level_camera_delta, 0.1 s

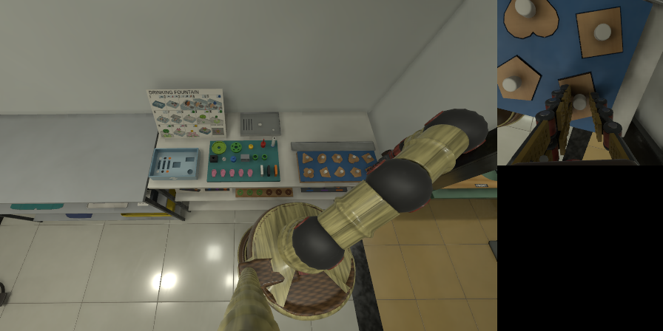R 699 1010 423, 1 100 0, 94 -1 33, 25. Base. Camera 1866, 0 91 41, 100 0 0

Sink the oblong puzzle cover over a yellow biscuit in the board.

R499465499500500500520 B500500500
